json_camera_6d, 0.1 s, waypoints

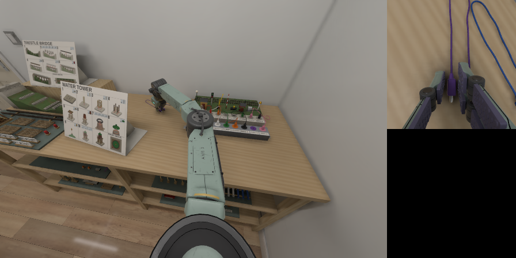R -242 -145 902, -26 32 91, 67 -62 41, 18. Base. Camera 534, 0 -73 -68
{"arm": {"position": [-0.242, -0.145, 0.902], "rotation": [-0.693, -0.719, 0.050, 0.672, -0.619, 0.408], "gripper": 0.018}, "base": [0.000, 0.000, 0.000]}

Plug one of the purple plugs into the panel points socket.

{"arm": {"position": [-0.236, -0.140, 0.900], "rotation": [-0.693, -0.720, 0.050, 0.672, -0.618, 0.407], "gripper": 0.018}, "base": [0.001, 0.001, 0.000]}
